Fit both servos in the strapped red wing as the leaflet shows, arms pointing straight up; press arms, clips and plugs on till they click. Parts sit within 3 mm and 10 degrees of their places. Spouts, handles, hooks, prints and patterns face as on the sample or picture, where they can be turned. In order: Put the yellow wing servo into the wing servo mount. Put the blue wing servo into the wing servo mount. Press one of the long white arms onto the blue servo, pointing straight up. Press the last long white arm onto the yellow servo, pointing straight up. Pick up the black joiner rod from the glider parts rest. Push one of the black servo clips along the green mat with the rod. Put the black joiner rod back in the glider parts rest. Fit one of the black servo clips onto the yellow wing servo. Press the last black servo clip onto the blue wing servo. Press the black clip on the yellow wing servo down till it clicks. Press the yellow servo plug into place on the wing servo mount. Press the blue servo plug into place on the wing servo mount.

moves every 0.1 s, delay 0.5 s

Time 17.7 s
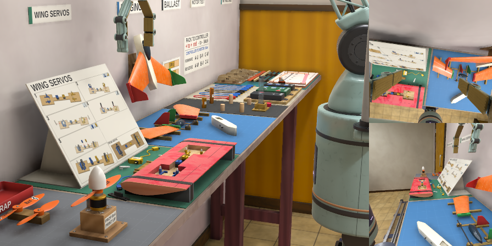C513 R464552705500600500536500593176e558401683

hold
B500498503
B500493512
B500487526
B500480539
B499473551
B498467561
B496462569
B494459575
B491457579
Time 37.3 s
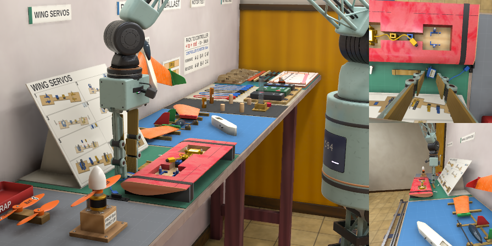C513 R463620619500600500452499412042e532446654

hold
R500500500500499500486
hold
hold
hold
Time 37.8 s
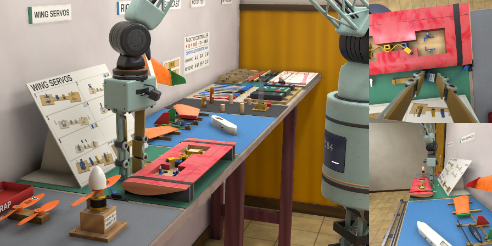C513 R466620617500600500441500419042e534446652

hold
R500502500500500500496
hold
hold
R500498500500501500500
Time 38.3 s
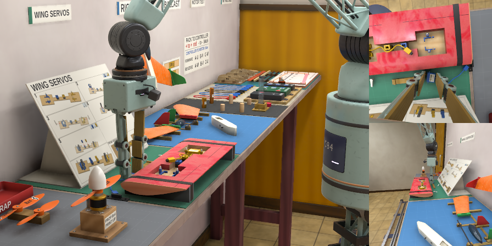C513 R466620617500600500442500419033e534446652

R500493500500503500500
R501484500500506500500
R502476500500511500500
R503468500500519500500
R505463500500528500500
R507462501500535499500
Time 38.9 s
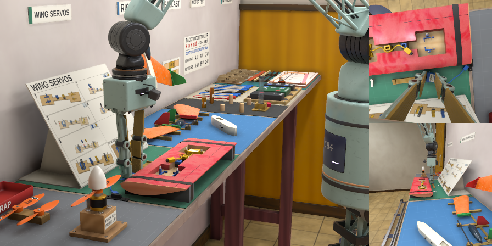C513 R466619617500600500441500419030e534446652

R509463501500539499500
R510465500500541499500
R512467500500542499500
R514470500500542499500
R516473500500542498500
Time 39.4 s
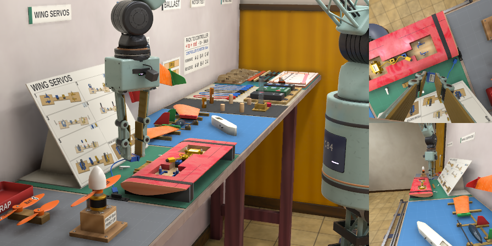C513 R467605617499600500418499443030e540437655

R518476500500543498500
R520478500500542499500
R521481500501541499500
R523483500501540499500
R525486500500540499500
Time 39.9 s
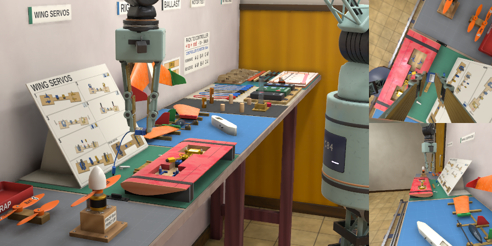C513 R473588617499600499401499513030e551426659

R527488501500540499500
R529491501500540499500
R530493501500541498500
R533496500500540498500
R536498500500539498500
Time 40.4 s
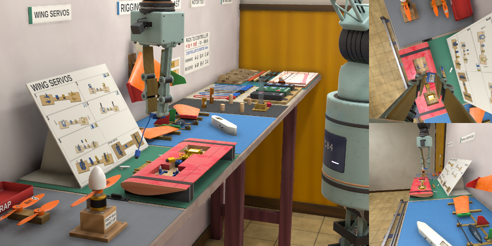C513 R484578617499600500436499577030e562417662

R531506497500533499500
R522512496500526499500
R505521492500516498500
R491526489500508498500
R481530487
